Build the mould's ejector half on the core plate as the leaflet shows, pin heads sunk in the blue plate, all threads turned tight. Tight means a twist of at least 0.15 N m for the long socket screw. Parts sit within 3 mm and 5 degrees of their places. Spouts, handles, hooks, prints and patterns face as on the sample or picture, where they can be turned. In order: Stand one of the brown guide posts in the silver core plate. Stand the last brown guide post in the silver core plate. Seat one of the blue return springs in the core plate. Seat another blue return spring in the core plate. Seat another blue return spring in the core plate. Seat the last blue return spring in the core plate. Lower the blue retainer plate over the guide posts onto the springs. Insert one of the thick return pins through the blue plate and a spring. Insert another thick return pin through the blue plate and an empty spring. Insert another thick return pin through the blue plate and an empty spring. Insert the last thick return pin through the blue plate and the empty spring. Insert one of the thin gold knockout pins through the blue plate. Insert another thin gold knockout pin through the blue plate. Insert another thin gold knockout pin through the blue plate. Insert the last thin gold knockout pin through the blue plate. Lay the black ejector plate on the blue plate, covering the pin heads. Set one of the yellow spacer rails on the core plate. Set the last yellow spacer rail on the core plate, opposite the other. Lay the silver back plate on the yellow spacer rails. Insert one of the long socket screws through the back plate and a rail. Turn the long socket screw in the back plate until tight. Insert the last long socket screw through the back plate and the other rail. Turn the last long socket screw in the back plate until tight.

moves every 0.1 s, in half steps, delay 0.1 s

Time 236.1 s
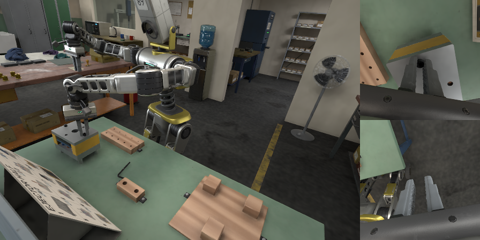C529 R362579514500600500418500558017e374555578 L409617414500600500402500480012e478550397

L500500500500614500500
L500500500500614500500
L500500500500614500500
L500500500500614500500e497500501
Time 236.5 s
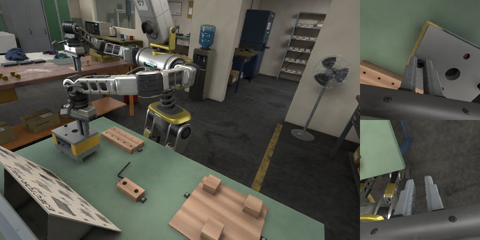C529 R362579514500600500418500558017e374555578 L409617414500600500414500550012e478552396

L500500500500614500500
L498500499498614499500
L497498501500614500500
L497498501500614500500e500504500
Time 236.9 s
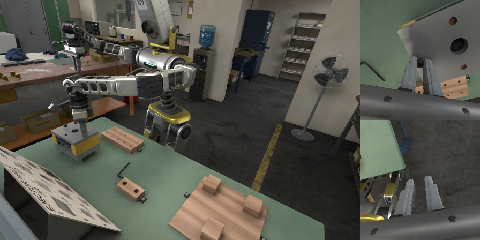C529 R362579514500600500418500558017e374555578 L409617414500600500479500598012e478553396

L499498502500614500500
L499498502500614500500e500500500
L499498502500614500500
L499498502500616500500
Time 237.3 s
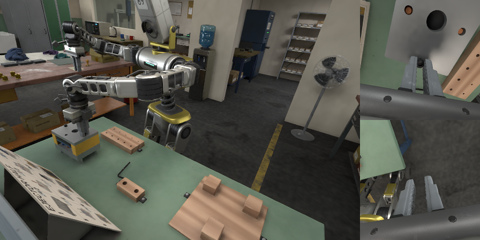C529 R362579514500600500418500558017e374555578 L409617414501600500558500582012e478553396

L499498502500616500500e500502500
L499498502502614501500
L499498502502614501500e500500500
L499498502500614500500
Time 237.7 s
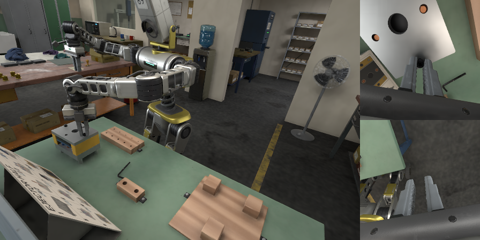C529 R362579514500600500418500558017e374555578 L409617414500600500599500512012e478554396

L499498502500614500500
L501498503500614500500e500498500
L501498503500614500500
L501498503500616500500
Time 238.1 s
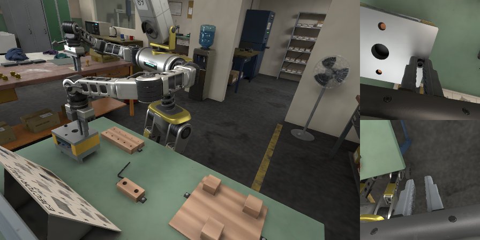C529 R362579514500600500418500558017e374555578 L409617414500600499576500435012e478554396

L501498503500600500510
L501498503500522500506e500498500
L502498501500438500500
L501498498500394500500e500496500
